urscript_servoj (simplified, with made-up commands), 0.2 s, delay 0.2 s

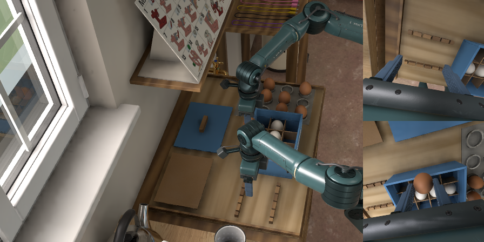R joints 105 19 -110 72 -72 81 -119, 549 -101 144, 0 -1 -100, -19 -98 1, 40. L joints 106 27 -110 79 -74 81 -143, 539 144 140, 0 0 -100, -19 -98 0, 86. Torso joints 397. Base. Camera 513 1111 1428, 15 -68 -72, -99 -10 -11
right: servoj([1.8348, 0.3328, -1.9120, 1.2633, -1.2628, 1.4191, -2.0830])
right: rq_move(163)
left: servoj([1.8454, 0.4642, -1.9248, 1.3729, -1.2842, 1.4051, -2.4927])
left: rq_move(55)
set_torso([0.397])
set_base([0.000, 0.000, 0.0000])

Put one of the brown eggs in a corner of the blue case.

right: servoj([1.8094, 0.1618, -1.8774, 1.1761, -1.2550, 1.4262, -1.9924])
right: rq_move(168)
